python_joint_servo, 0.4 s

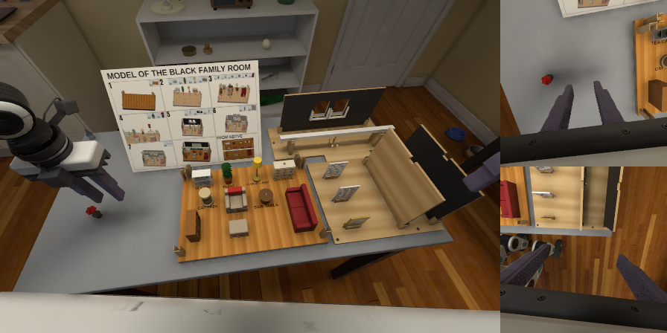R joints -6 97 25 118 -74 103 -151, 330 -410 288, 0 0 -100, 5 -100 0, 128. L joints 95 78 -105 123 84 -79 53, 367 344 124, 4 0 -100, 14 -99 1, 39. Torso joints 386. Base. Head 2 54. Camera 143 3 565, 59 2 -81, 3 -100 0
right.servo_j([-0.108, 1.694, 0.434, 2.063, -1.299, 1.796, -2.637])
right.gripper.move(0.128)
left.servo_j([1.656, 1.358, -1.836, 2.140, 1.462, -1.377, 0.933])
left.gripper.move(0.039)
torso.move(0.386)
base.move(0.000, 0.000, 0.000)
head.move(0.033, 0.944)

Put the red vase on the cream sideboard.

right.servo_j([-0.110, 1.696, 0.433, 2.062, -1.300, 1.794, -2.637])
left.servo_j([1.600, 1.478, -1.831, 1.964, 1.478, -1.355, 0.638])
